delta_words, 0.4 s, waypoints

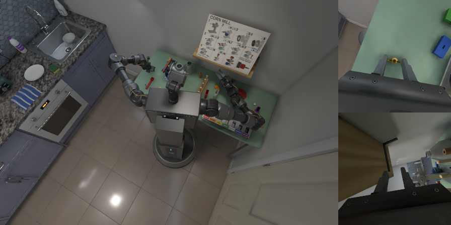R 361 1254 881, -55 -25 80, -24 96 13, 34. L -244 1470 1080, 13 91 39, 95 0 -32, 39. Base. Camera 1489, -4 92 38, 100 5 0

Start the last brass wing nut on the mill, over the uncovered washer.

R right 0 L up 20 close 10 B500500500
